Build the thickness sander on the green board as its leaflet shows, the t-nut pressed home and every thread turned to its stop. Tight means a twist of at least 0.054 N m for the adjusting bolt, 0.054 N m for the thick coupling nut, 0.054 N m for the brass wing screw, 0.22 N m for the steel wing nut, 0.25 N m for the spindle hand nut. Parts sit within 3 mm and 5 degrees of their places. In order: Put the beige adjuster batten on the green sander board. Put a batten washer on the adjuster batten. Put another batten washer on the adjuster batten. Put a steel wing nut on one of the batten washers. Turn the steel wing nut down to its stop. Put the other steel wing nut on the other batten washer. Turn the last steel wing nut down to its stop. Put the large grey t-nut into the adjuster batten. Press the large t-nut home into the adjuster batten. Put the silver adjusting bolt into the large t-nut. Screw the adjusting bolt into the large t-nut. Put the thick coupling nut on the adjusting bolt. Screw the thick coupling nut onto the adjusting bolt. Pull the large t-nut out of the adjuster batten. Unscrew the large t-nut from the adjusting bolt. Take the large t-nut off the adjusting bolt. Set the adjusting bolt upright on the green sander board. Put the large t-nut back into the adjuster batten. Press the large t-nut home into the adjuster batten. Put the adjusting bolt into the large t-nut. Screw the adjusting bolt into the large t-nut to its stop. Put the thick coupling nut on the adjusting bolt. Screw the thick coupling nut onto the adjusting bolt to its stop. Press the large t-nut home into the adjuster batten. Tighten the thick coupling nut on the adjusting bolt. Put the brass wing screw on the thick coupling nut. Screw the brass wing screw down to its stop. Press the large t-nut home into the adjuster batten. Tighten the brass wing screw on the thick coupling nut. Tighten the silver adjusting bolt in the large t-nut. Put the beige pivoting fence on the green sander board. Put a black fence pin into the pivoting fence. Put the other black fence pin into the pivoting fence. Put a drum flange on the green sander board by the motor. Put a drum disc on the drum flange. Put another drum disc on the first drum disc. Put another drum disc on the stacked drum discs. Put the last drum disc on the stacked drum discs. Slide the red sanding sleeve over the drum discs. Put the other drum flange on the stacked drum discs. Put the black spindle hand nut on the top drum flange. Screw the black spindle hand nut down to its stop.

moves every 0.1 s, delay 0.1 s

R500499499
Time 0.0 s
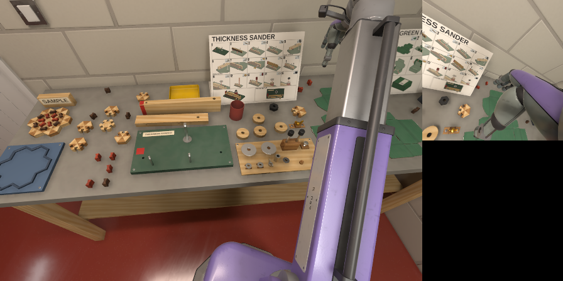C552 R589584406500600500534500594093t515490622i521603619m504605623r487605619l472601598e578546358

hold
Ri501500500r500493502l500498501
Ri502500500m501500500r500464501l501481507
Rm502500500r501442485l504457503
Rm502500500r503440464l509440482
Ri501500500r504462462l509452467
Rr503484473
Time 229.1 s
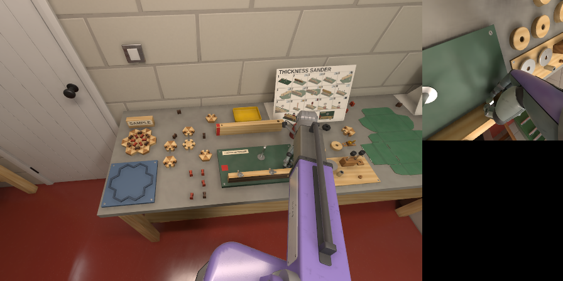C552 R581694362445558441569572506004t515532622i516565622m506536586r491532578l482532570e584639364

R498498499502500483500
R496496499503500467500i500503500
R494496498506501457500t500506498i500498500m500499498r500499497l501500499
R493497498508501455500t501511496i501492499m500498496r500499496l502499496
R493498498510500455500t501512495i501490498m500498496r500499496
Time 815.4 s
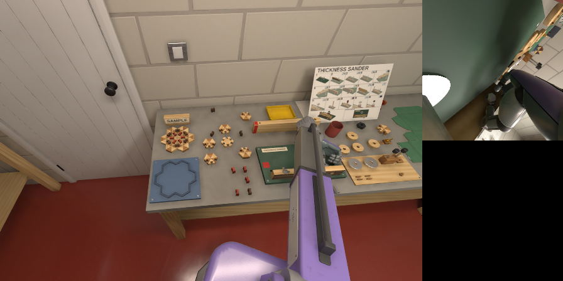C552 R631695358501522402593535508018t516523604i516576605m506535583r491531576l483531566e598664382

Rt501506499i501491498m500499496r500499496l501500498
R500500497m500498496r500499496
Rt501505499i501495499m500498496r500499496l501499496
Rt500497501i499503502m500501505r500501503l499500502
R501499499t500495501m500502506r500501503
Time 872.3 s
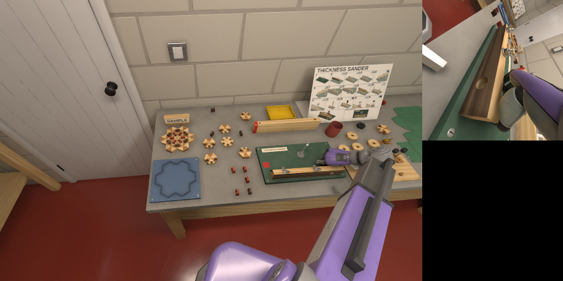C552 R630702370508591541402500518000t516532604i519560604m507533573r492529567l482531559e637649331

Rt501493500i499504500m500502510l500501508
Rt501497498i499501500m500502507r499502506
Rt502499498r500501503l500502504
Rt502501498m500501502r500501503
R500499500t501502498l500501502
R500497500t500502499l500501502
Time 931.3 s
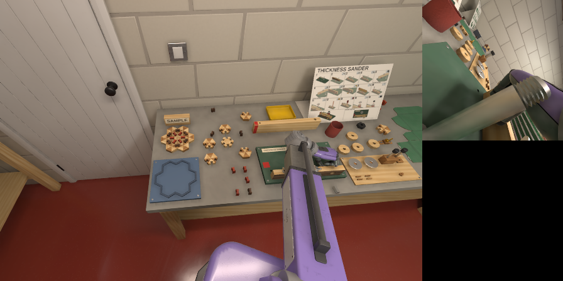C552 R630695362542583464589455502008t515529622i515567623m506537587r491532578l482532570e577656353

Rt500504500i500499500
Rt500501499i500502500
Rt501506497i501496499m500499498r500499497l501500499
R501499499500500504500t501509497i501491499m500498496r501499496l501499496
R504498498498500520500m500498496l502499496
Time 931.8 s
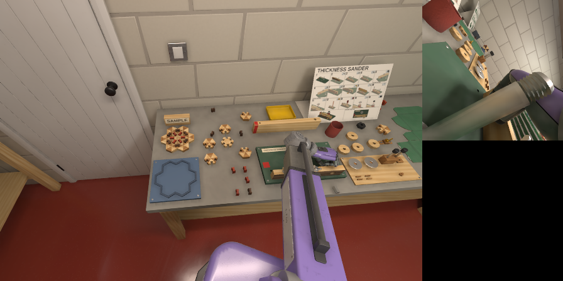C552 R630695362543583464589455502001t516534621i516564622m506536586r491531577l482532569e576657353

R507498498497500538500m500498496r500499496l502499496
R509498499496500549500t500508498i501490498m500498496r500499496l501499496
R509500499496500552500t500510497i501489498m500499496r500499496l501499496
R509501499496500553500t501512496i502488497m500499496r500499496l501499496
R508502499497500549500t502514495i502487497m500499496r500499496l501500497
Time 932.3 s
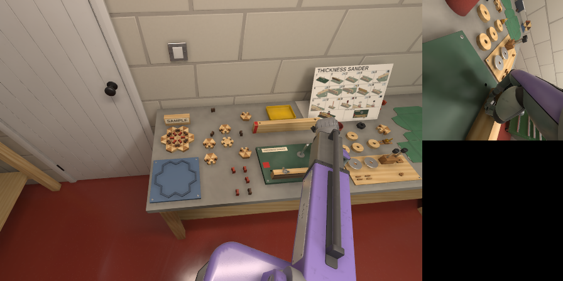C552 R631695362481589459597522503000t515535621i516562622m506533579r492530572l484530562e598640356

R505501499498500533500t501510497i501490498m500499496r500499496l500500497
Rt501512495i501489497m501499496r500499496
Rt501510496i501491498m501499496r499500497l500501499
Rt501509497i501492498m500500496l500501499
Rt501511496i502488497r499501498
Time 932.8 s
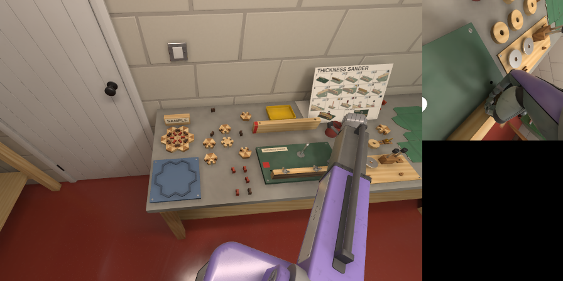C552 R631694362450575457583556502000t516535621i516563622m507532573r492528566l483531558e621636359

Rt501506498i501494499m500500499r500501500
R500501499500500500500t499500500i499500500m500500502r500500501l500499501
R498500499501500490500t500499500
R495498498503500473500i500501500r500500501
R493497498503500459500t500500499
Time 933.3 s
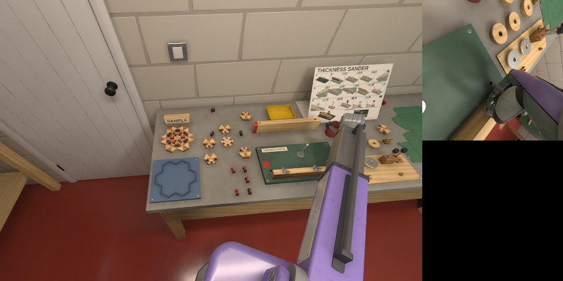C552 R631695362457580457587548502000t516533621i516563622m507532573r492528566l483530558e618636359

R492498498504500453500t500499499i500502500
R492499498504500452500t500495500i499505501m500500501r500500501l501500501
R491500498504500451500t500493501i499507501m500502505r499502505l500501505
R493500499503499460500i499508500m500502506r499501506l500500505
R496500499502499478500t499497501i498506500m500501505r499500505l499501509
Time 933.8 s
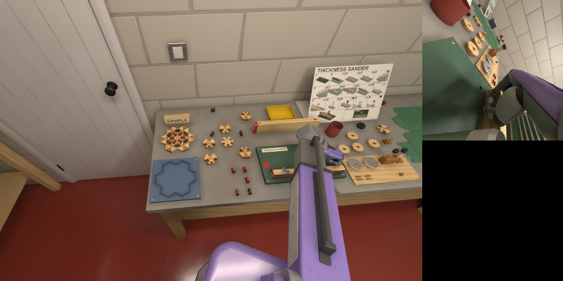C552 R630695362527589463596472503008t516528621i516568623m507533576r492529569l483530560e584647354

Ri499504500m500501503r499502506l500501505
Rm500501503r500502505l500501504
Ri499502500m499501503r500502504l500501502
Ri499501499m499501503l500501502
Ri499500499m500501503l500501504
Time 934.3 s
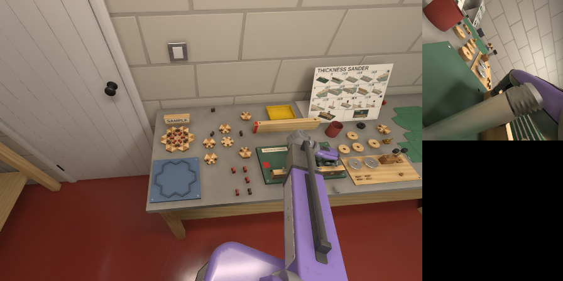C552 R630695362538585464592461503012t515526622i515572623m506535582r492531577l482531567e578654353

R500500499500500498500t500503500i500493500m500501504
R500500498501500494500t500505500i500492500
R499500498501500493500t500505500i501491500
Rt500505500i500496500
Rt500501500i500499500
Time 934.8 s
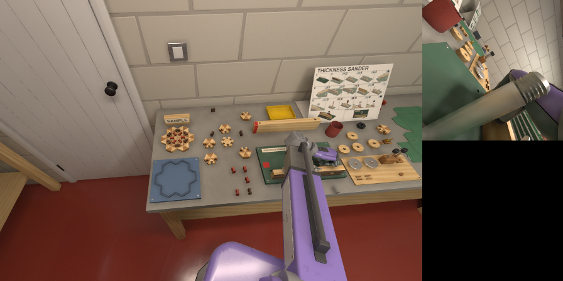C552 R630695362543583464589455503005t515530622i515565623m506536586r491531578l482532570e576656352

Rt500505498i500495499m500500499r500500498l500500499
R501499499500501501500t500507497i501492498m500498496r500499496l501499497
Rl502499496
R502499499499500509500t501506498m500498496r500499496l502499496
R505499499498500527500i501494499m500498496r500499496l502499496
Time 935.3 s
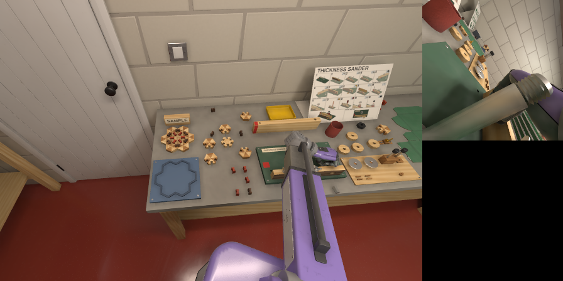C552 R630695362542583464590456502001t515533621i516563622m506534583r492530575l483531567e576656353

R507499498496500543500t501507498i501492499m500498496r500499496l501499496
R509499499496500551500t501508498i501490498m500499496r500499496l501499496
R509500499496500552500t501509497i501488497m501499496r500499496
R509501499496500553500t501510497i502486497m501499496r500499496l500500498
R507501499497500544500t501513495i502486496m500499496r500499496l500501498
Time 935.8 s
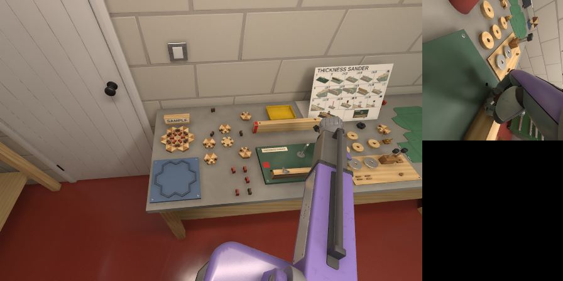C552 R631695362475587458596529503000t515534621i516562622m507532577r492529570l484530561e602639356

R504500499499500525500t502514495i503484496m500499496r500499496
R501500499500500509500t501513495i502486496m500500497r500500497l500501498
Rt501517494i502482494m500500497
Rt501514496i501485496m500501498r499501499
R499500498t501510497i502489497
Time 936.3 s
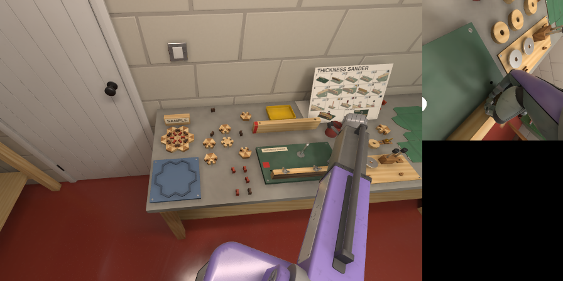C552 R632695362450575457583556502000t516534621i516561622m507532572r493527564l483531557e621636359

R499500498500500500500t500504499i501496499m500500501r499500500
R499500499500500497500t500500499i501500500r500500501
R497499499501500483500t500499499
R494498499503500467500t500499499i499500500
R491497498504500456500t500499500i499501500
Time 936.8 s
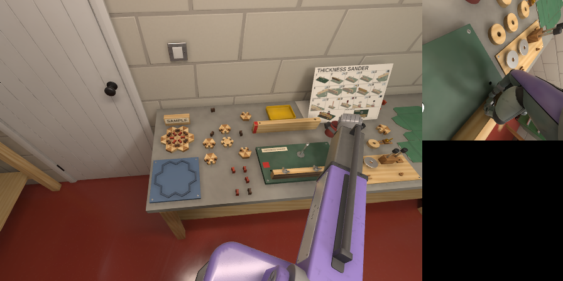C552 R631695362461582457590544503000t516532621i517563622m507532572r493527565l483531557e616636358

R491498498504500452500t500498500i499502500
R492499498504500451500t500495501i499507501m500501503r500500503l500500502
R492500499504499452500m500502506r499501505l500499505
R494500499503499467500i499507501r499501505l500501508
Rt499498500i498505500m500500507r499503507l500501505
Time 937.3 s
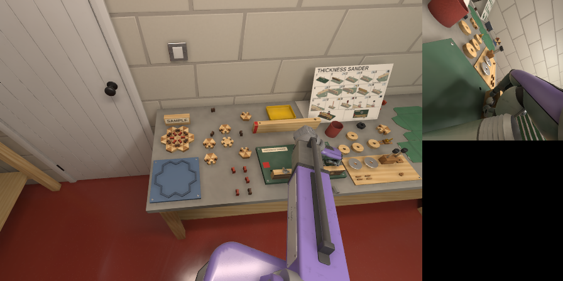C552 R630695362532587463594467503008t516528622i516569623m507533576r492528569l483530561e582649353

Ri499501500m499500506l500501503
R501499499500500499500m499501505r499502505l500500505
Rr500501504l500501506
Rm500501502l500501502
R500500498500500498500t500503500i500495499m500502503l500501503
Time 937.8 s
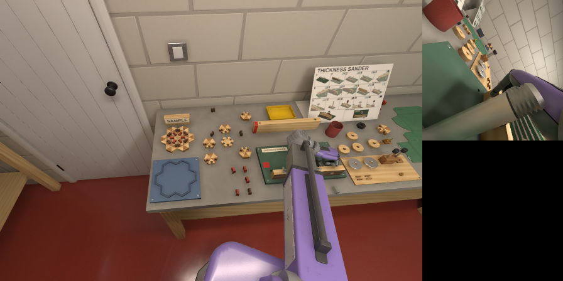C552 R630695362538585464592460503010t515527622i515570623m506534584r491531578l482531569e578654353

R499500498500500495500t500504500i501493499m500502503
R499500499501501494500
R499500499501501496500t500504500i500499500
Ri499505501
Rt500499500i499504500
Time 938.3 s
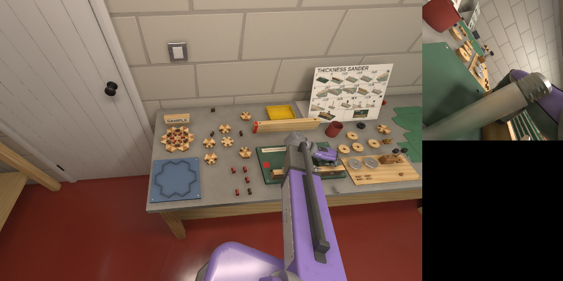C552 R630695362543583464589454502004t515531622i516565622m506536587r492531579l482532570e576656353

R502499499499500509500t500506498i500495499m500500499r500500498l500500499
R506498498498500528500t501513496i502487498m500498496r500499496l501499497
R509498498496500544500t502517494i503482496l501499496
R509499498496500551500t501513496i502487497m500498496r500499496l502499496
R509500499496500553500t501514495i502486496m500498496r500499496l502499496
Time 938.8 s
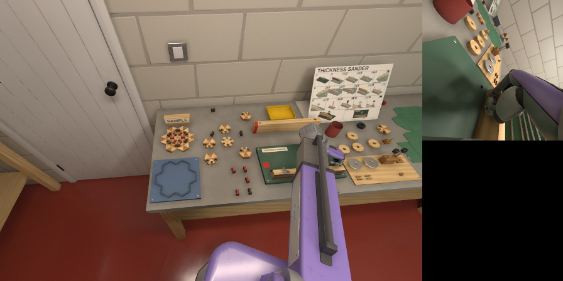C552 R631695362507592461600494503000t516535621i516563622m506534583r492530575l483531567e587646354

R509501499496500552500m500498496r500499496l501500496
R507501499497500544500t501516494i502485496m501499496r500499496l501499496
R504500499499500525500m501499496r500499496l500500497
Rm500499496r500499496l500500497
Rm500499496r499500496
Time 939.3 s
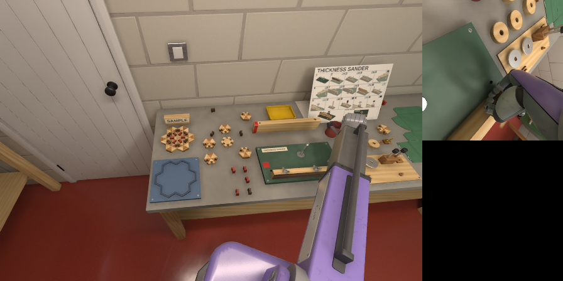C552 R631694362450575457583556502000t517536621i517563622m507532577r493528569l484530560e620636359

hold
Rt500512495i501487497m500500498l500500499
Rt500505498i500495499m500500501r500500501l501500500
R500501499500500498500t500499500i500501500l500500501
R497499499501500483500
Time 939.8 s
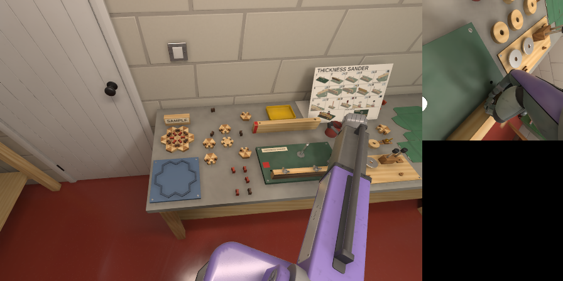C552 R631694362450575457583556502000t516535621i517563622m507532574r493527566l483530558e621636359

R494498499503500467500i500501500
R492497498504500456500t500500499i500502500
R492498498504500452500t500498499i500503500
R491500498504500450500t500493500i500507500m500501503r500501503l500500502
R492501499504499452500t499491501i499508500m500503507r499502505l500501506
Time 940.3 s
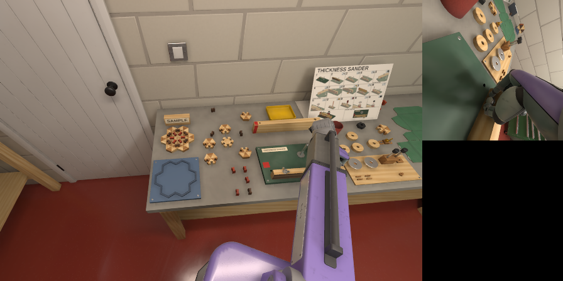C552 R631694362503592461600498503002t517532621i517566623m507532575r493528567l483530559e595641355

R494500500503499467500t499494501i498508500m499503508r499501505l500500505
R497500500501499485500i498506500m499503507r499502505l500501505
R500500499500500496500t499500500i499501500m500501503r499502505
Ri499499500m500501503r500502504l500501503
Ri499498500m500501502r500501503l500501502
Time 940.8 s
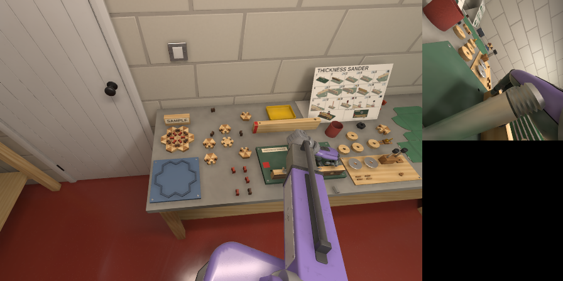C552 R630695362538585464592461503014t515525622i515574623m506535585r491531576l483531566e578654353

Rl499501505
Ri499498500m500501501
Rl500501503
Ri499497500
R500499498501500498500t500502500i500494500
R499500498501500495500t500504500i500491499
R499500498501500493500t500504500i501491499
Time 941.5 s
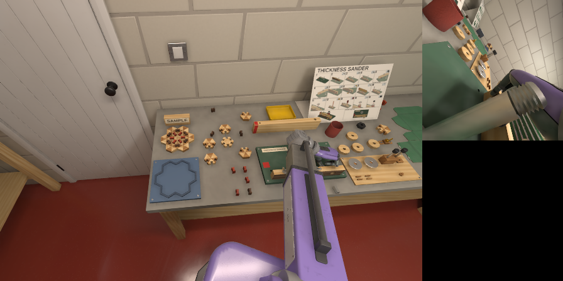C552 R630695362539585464591459503012t515526622i515570623m506536587r491531578l482532570e578654353

Rt500504500
R500499499t500504500i500498500
Rt500504500i500504500
R500499499500500501500t500501499i500502500
Rt501507498i501494499m500499498r500499497l501500499
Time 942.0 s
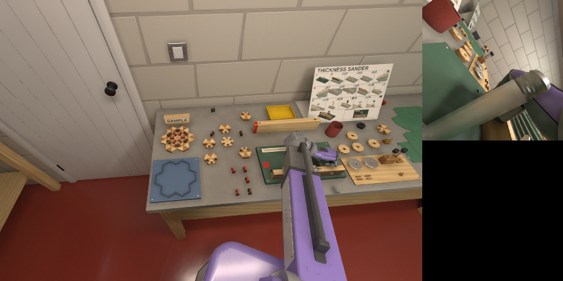C552 R630695362544583464589454503004t515532622i516566623m506536587r491531578l482532570e576657352

R502499499499501509500t501513495i501486497m500498496r500499496l501499496
R505499498497501525500t501513495i502486497m500498496r500499496
R508498498496500540500t500506498i501493499m500498496r500499496l502499496
R509499498497500548500t501507498i501491498m500498496r500499496l502500496
R509500498497500549500t501509497i501489497m500499496r500499496l501500496
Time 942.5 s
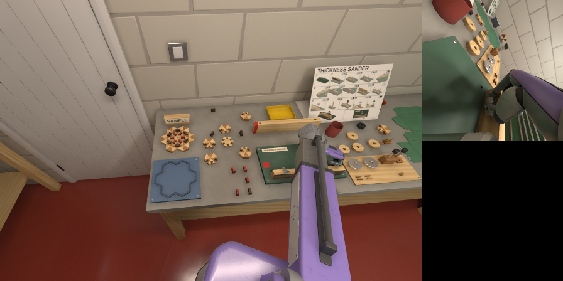C552 R631695362510591461599491504000t516535620i516563622m506534582r492530574l483531565e586647354

R508501499496500550500t501511496i501487497m500499496r500499496l501499496
R506501499497500541500t501513495i501487496m500499496r500499496l500499496
R504500499499500523500t501514495i502486496m500499496r500499496
R501499498500500508500t502516494i503483495m501499496r500499496l500500498
Rm501499496r500500496l500501498
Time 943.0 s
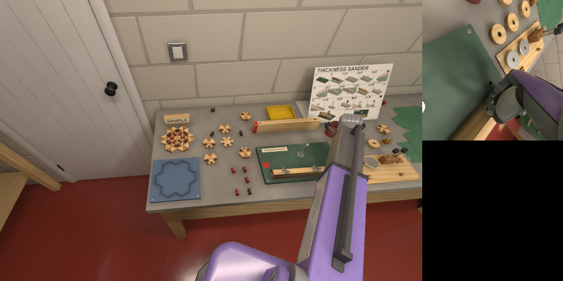C552 R631695362455579457586551503000t515535621i516562622m506532576r492528568l483530559e617636358

hold
Rm500500497r500500497
hold
Rm500501498r500500497
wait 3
R499499499500500499500t501509497i501491498r500500499
R499499499500500495500t500501500i500499500r500500501
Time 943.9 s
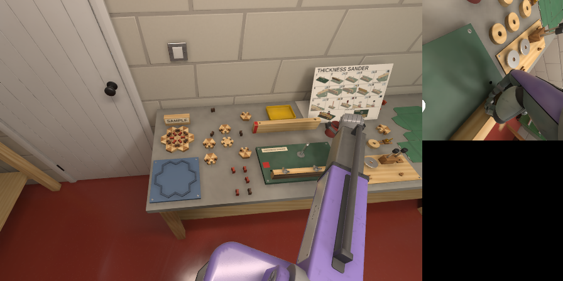C552 R631695362455578457586551503000t516535621i516562622m507533570r492528564l483531557e618636358

R497498499501500482500t500499500i500501500r500500501
R495498499503500468500r500500499
R493498498504500458500t500499500i500501500r500500499
R492499499504500455500i500501500
R492500499504500454500t500496500i500505500
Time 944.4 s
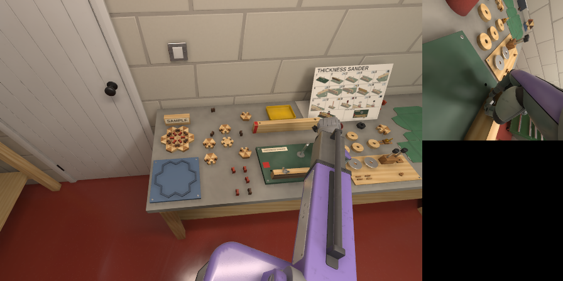C552 R631694362493591460600509503001t516533621i517564623m507533570r492528565l483531557e600639355

R493501499504499457500t499490500i499509500m500500506r500500503l500499504
R495501499503499472500t500491500i499509500m499501505r499502507l500500504
R498500500501500487500t500494501m499502511r499502509l500501509
R500500500500500497500i499501501m499501507r499501506l500501505
Rm500501507r500500505l500500506
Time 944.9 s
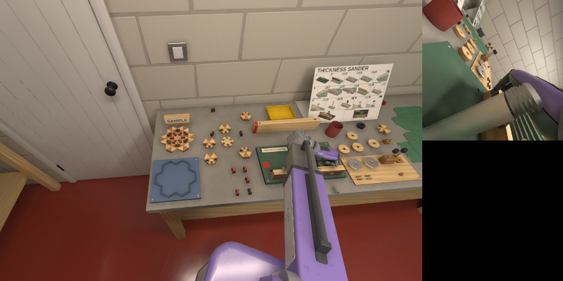C552 R630694362538585464592461503015t515523622i516574623m507534579r492530573l483531564e578654353

Ri500498500m500501505r500501503l500500505
R500499499500500498500t500505500i500498500m500503505r500502503l500501506
R500500499501500494500t500508500i500495500
R499500499501500493500i500493500l500501502
Ri501492499
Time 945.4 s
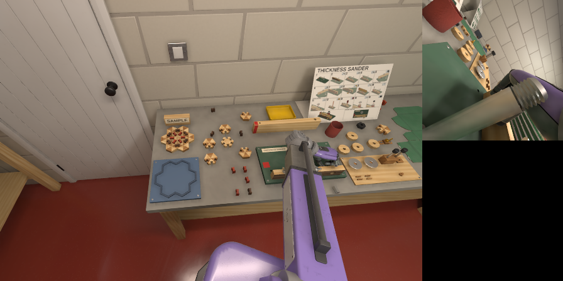C552 R630695362542584464590456503010t515528622i515570623m506536586r491532578l482532570e577655353

Rt500504500i501494499
R501499499500500501500
Rt500501499i499502500
Rt500506497i500496499m500499498r500499498l500500499
R502499498499501510500t501513495i501489498m500498496r500499496l501499497
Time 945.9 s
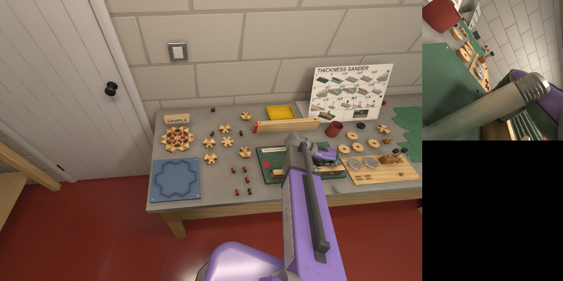C552 R630695362543583464589455503003t515532622i516565622m506537587r491532578l482532570e576656353

R505499497497501527500t501516494i502484496m500498496l502499496
R508499497496500541500t502515494i503484496m500498496r500499496l502499496
R509499497496500548500t502516494i503483495m500498496r500499496l502499496
R508500497497500550500t502517493i503483495m500499496r500499496l501499496
R508501498497500550500m500499496r500499496l501499496
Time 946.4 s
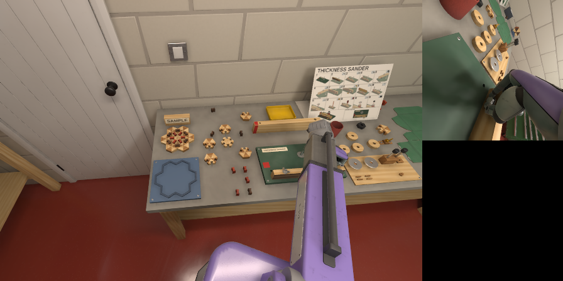C552 R631695362493591459599509503000t517535621i517562622m506534580r492530573l484530564e593642354

R506501498498500539500i502482495m500499496r500499496
R504500498499500522500m500499496r500499496l500500498
Rm500499496r500499496
R499500498t500514495i501488497m500499496r500499496l500501499
R499500498t499509497i500493498m500500496r500500496l500501499
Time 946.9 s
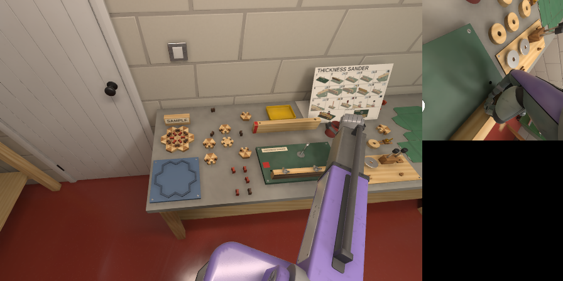C552 R631695362455579458586551503000t517534621i517561622m507532574r492528568l483530559e618636357

Rt499506498i500496499m500500498r500500497
R499499498499500499500t500502499i500499500m500500501r500500501l500500501
R499499498500500496500t501500500i501500500m500500502r500500502
R497499499501500482500m500500502
R494498499502500467500t500499500i500499500
R492497499503500458500i500501500
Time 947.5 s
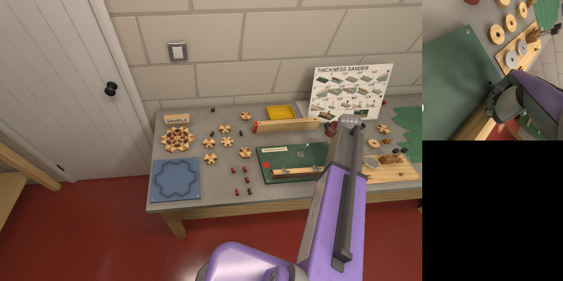C552 R631695362462582458590543503000t517533622i517563622m507532573r492528568l483530559e613636357

R492499499504500455500t500497499i500503500
R491500499504500454500t499494500i499507501m500501504r500501503l500500503
R492501499504499457500i498507500m500502508r499502505l500501506
R495500500503499471500t499497501i499504500m500503509r499502506l500501504
Ri499501500m500501503r499502506l499502507
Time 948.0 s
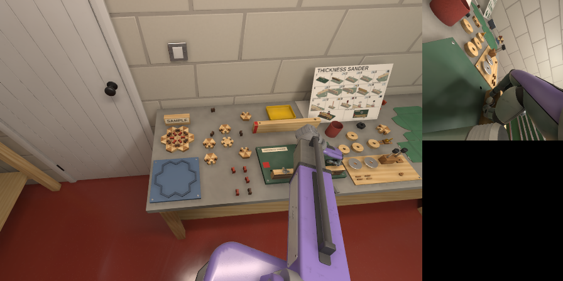C552 R630694362528589463596471503008t516528621i516568623m507533578r492529571l483530562e582650353

R500500499m500501503r500501503
Rt499500500i499499500m500501503r500501503l500501506
Ri500499500l500501502
Rm500501503r500500501l500501502
hold
R501500498l500500501
hold
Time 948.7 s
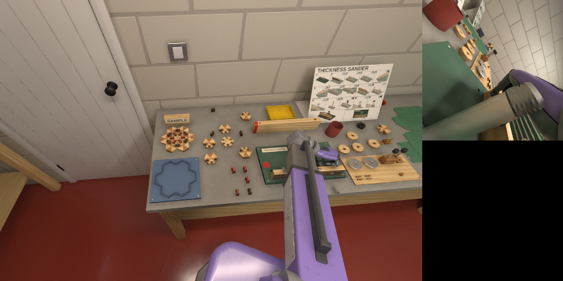C552 R630695362538585464592461503010t515527622i515569623m507536586r491532579l482533570e578654353

hold
Ri499500500
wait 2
R500500498500500496500t500503500i500495499
R499500498501500493500t500505500i501494499
R499500498501501494500i500495499
Rt500504500i499500500
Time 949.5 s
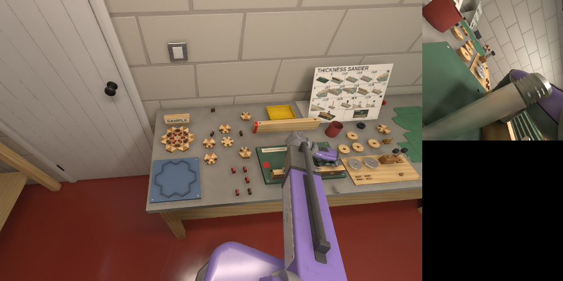C552 R630695362543583465589455503005t515530622i516565622m507536586r491532579l482532570e577656352

R500499499500500500500t500503499i500501500
R501499499499500504500t501510497i501493499m500499497r500499496l501500498
R504499497498500519500t502517493i503485496m500498496l502499496
R507498496497501535500t501514494i502485496m500498496r500499496
R508498497496500546500t500509496i501488497m500498496r500499496l502499496
